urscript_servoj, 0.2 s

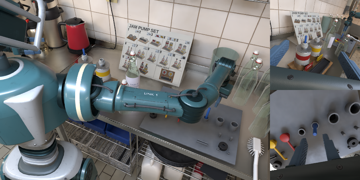R joints 115 98 -117 66 -92 86 4, 280 -710 137, 1 0 -100, -58 -82 -1, 35. L joints 67 66 -76 98 -12 45 -94, 498 167 273, 24 -97 -10, -97 -24 -1, 110. Torso joints 508. Base. Camera -400 -401 819, 73 6 -68, 7 -100 0
servoj([2.0042, 1.7075, -2.0423, 1.1526, -1.6014, 1.5016, 0.0767]) # right
rq_move(175) # right
servoj([1.1640, 1.1539, -1.3307, 1.7030, -0.2069, 0.7872, -1.6417]) # left
rq_move(0) # left
set_torso([0.508])
set_base([0.000, 0.000, 0.0000])

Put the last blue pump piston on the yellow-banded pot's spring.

servoj([1.9605, 1.6938, -2.1039, 1.1378, -1.5472, 1.4121, 0.0718]) # right
